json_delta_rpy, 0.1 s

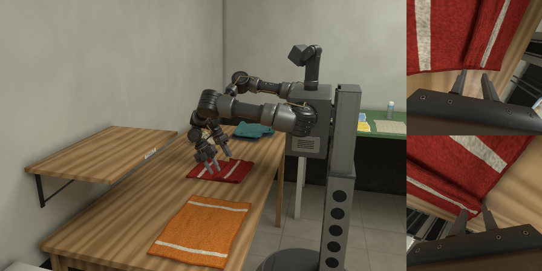R 471 -113 57, -48 -1 -88, 58 -76 -31, 33. L 477 124 57, -48 -1 -88, -88 -2 48, 33. Base. Camera -24 1668 765, 32 -89 -31, -94 -34 -2

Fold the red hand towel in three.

{"right": {"position": {"x": 4.0, "y": 0.0, "z": 5.2}}, "left": {"position": {"x": 4.1, "y": 0.1, "z": 4.7}, "rotation": {"roll": 0.0, "pitch": -0.7, "yaw": 0.0}}}
